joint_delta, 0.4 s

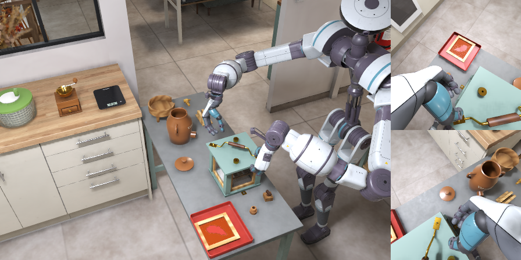R joints 64 40 -51 98 67 -96 111, 692 -130 247, -17 66 -73, 41 -62 -66, 36, tips 21 30 154, 33 87 155, 9 86 154. L joints 59 46 -49 111 68 -96 118, 617 139 248, -16 -67 -73, -40 -63 67, 36, tips 21 -30 153, 34 -86 154, 9 -87 154. Torso joints 558. Base. Camera 1320 1166 1514, -27 -70 -66, -93 37 -1

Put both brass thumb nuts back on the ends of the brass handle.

R513511469552451515392502t500499500i500501500m500501500 L536483463494441510361501t500501500i500499500m500499500 B500500500
